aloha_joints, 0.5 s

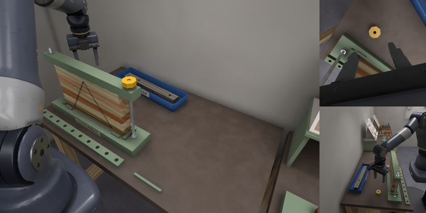R joints -38 43 67 0 69 -21, 482 326 970, 0 0 -100, 85 -53 0, 62. Torso joints 499. Base. Camera 26 -363 1363, 64 45 -62, 58 -81 2
[-0.657, 0.752, 1.178, -0.001, 1.206, -0.359, 0.56, 0.499, 0.000, 0.000, 0.000]

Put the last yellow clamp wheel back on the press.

[-0.644, 0.918, 1.228, -0.005, 0.991, -0.924, 0.56, 0.499, 0.000, 0.000, 0.000]
